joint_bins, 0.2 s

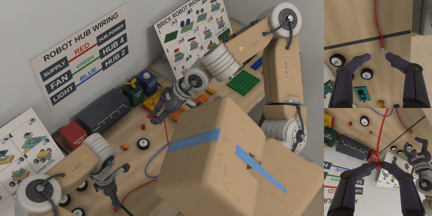R joints 140 39 -106 135 -58 8 67, 374 -149 297, 43 31 -84, -58 82 1, 6, tips 0 -11 145, 0 12 146. L joints 102 3 -109 94 -71 9 173, 364 78 76, 0 0 -100, -99 14 0, 30, tips 0 23 146, 0 -23 146. Torso joints 486. Base. Camera -90 300 1152, 43 -45 -78, -73 -69 -1

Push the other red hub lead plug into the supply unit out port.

124 123 128 123 131 123 126 0 128 128 128 128 128 128 94 133 164 125 91 98 126 61 128 128 128 128 128 128 130 128 128 128
